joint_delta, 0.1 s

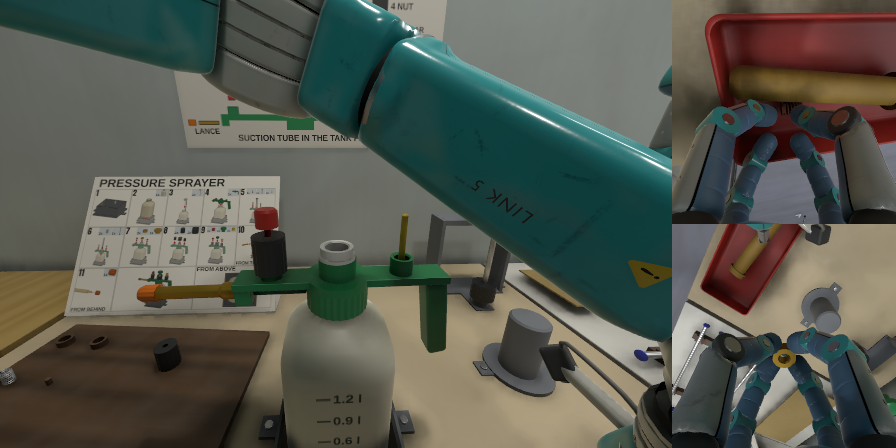R joints 97 55 -77 107 -75 88 -122, 425 -160 286, -1 0 -100, 97 24 -1, 12, tips 0 -12 123, 12 0 123, 0 13 123, -13 0 123. L joints 97 -1 -103 87 -99 50 90, 307 -138 47, 8 -19 -98, 92 -36 14, 20, tips 0 16 124, 16 0 123, 0 -17 124, -16 0 123. Torso joints 433. Base. Head 22 17. Camera 164 34 321, 89 35 -30, 37 -93 0

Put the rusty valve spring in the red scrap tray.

R500500500500500500500488t500507497i490499495m501490495r510499495 L518515518520514513499500t500500500i500500500m500500500r500500500 B500500500
